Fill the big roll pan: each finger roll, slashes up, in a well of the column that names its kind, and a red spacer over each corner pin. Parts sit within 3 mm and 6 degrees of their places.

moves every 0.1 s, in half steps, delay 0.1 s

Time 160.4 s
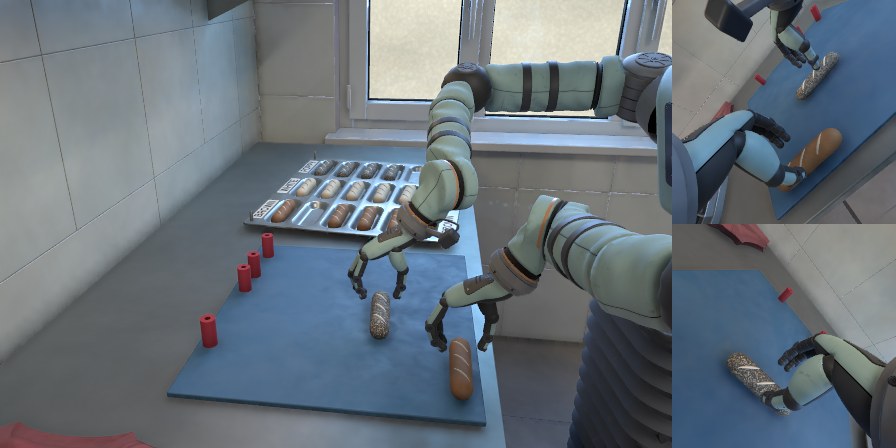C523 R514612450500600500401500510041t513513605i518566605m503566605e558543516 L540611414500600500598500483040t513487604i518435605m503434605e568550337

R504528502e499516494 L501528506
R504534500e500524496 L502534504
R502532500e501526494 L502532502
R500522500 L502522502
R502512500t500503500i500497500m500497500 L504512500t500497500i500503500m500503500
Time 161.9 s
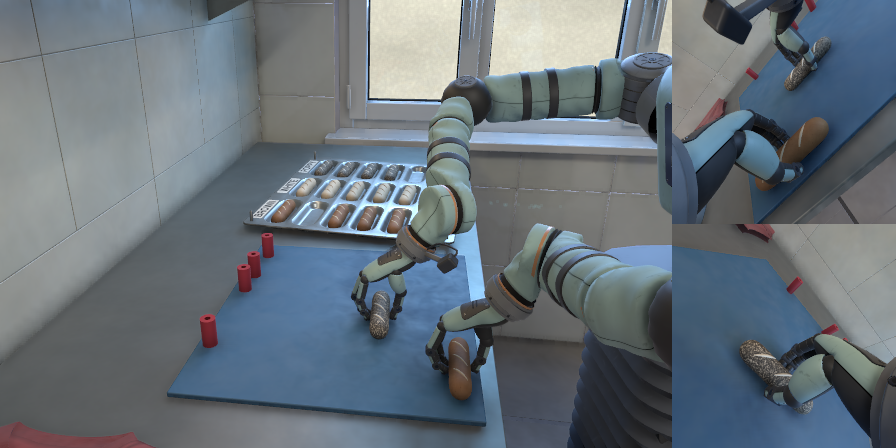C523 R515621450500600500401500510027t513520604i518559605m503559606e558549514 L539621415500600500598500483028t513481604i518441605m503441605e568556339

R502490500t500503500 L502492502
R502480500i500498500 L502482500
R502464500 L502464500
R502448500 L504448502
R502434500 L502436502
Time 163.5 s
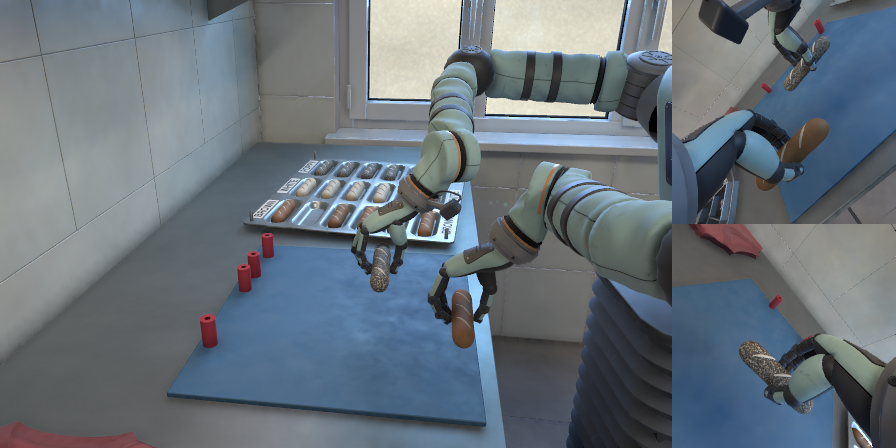C523 R514601453500600501401500512026t513520605i518558605m503558605e559536519 L539601418500600501598500481027t513481604i518442605m504442605e566544339

B514462453
B518454442
B520448434
B520444429
B520442428
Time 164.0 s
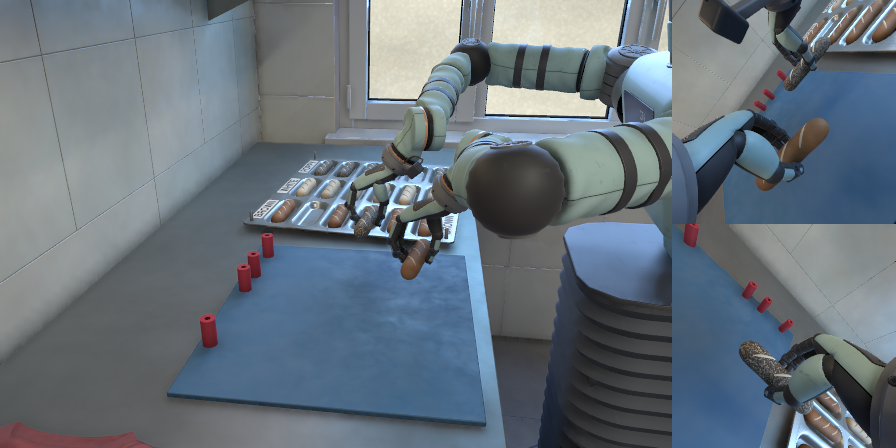C523 R512602508501600500405501532025t513520605i518558605m503558605e569536558 L529602468500600500592500461027t513481604i518442605m504442605e542544380

L506494499 B520444430
R506494501500500502500 B519448435
B517455442
B514464453
B511473466
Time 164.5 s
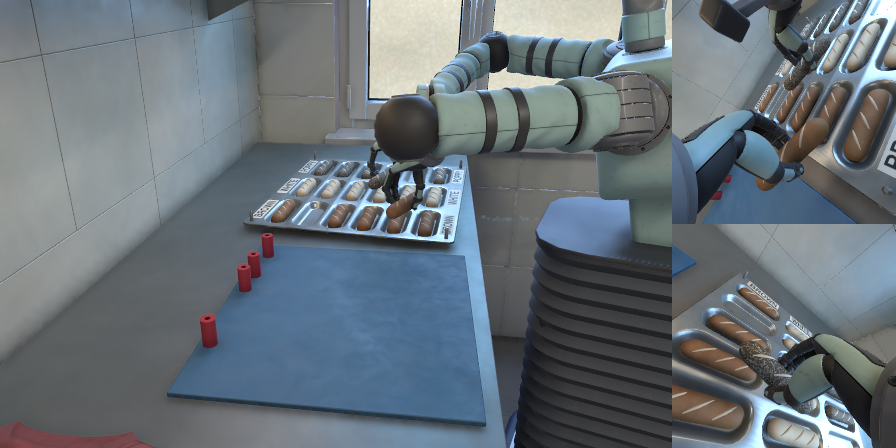C523 R526601570500600499416500554025t513520605i518558605m503558605e594536605 L533601528500600500580500440027t513481604i518442605m504442605e523543440

B506484481
Lt501496500
hold
hold
hold
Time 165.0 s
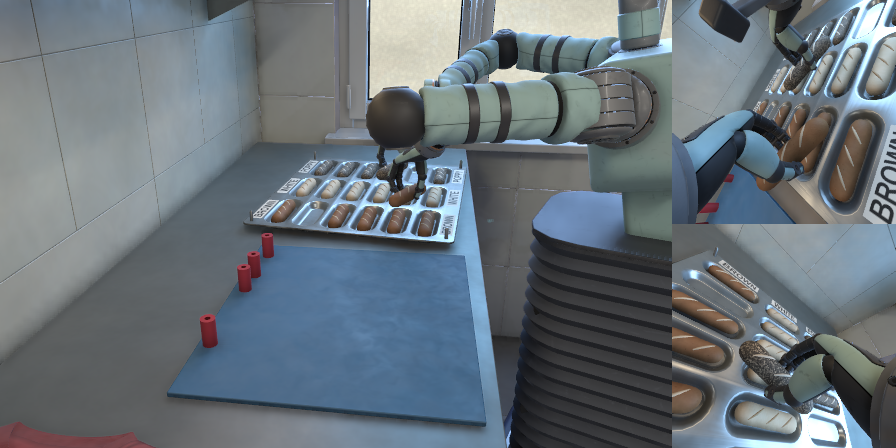C523 R531601580500600500419500558025t513520605i518558605m503558605e603536617 L535601538500600501577500436027t513481605i518442605m504442605e521543456

hold
hold
hold
hold
R509496515500496500500 L486496505500496500500
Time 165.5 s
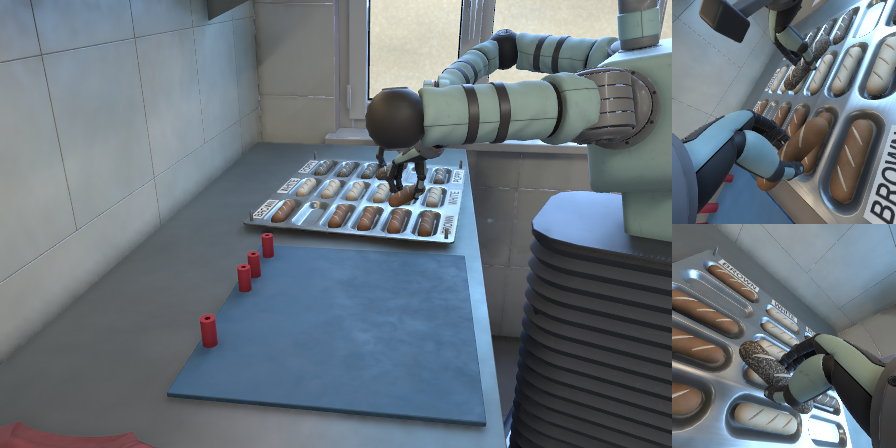C523 R531601581500600500419500558025t513520605i518558605m503558605e603536617 L535601538500600500577500436026t513480605i518442605m504442605e521544456

R519496538500492500500 L464496517500492500500
R528498561500488500500 L443496529500486500500t499497499
R535496578500484500500 L426496537500480500500
R538496584500482500500 L418496539500480502500
R538496584500482500500 L418496539502480502500
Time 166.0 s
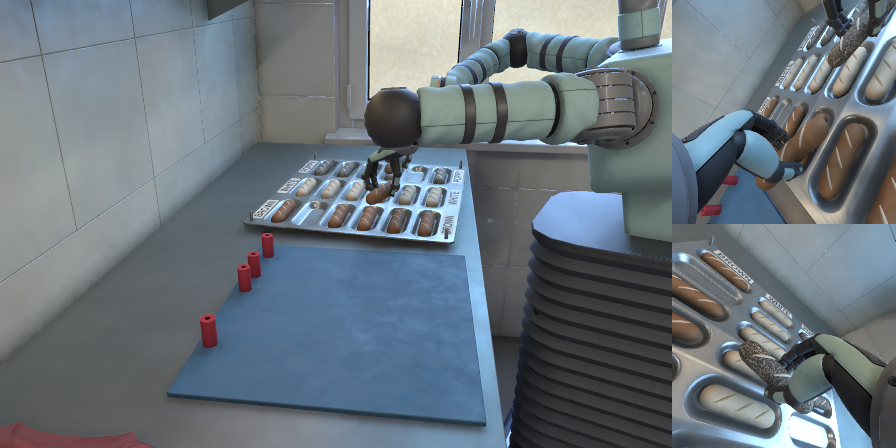C523 R537601595500600500413500549025t513520605i518558605m503558605e613537626 L520601545501600500584499446026t512480605i518442605m504441605e520544459

R536496584500482500500 L416496536502480502500
R536498584500482500500e569494531 L416496536500480502500
R536508584500482500500t499504499m500499500 L416506538500478502500
R537518582500482500500 L418516537502478502500
R535532578500482500500 L422530535502482502500
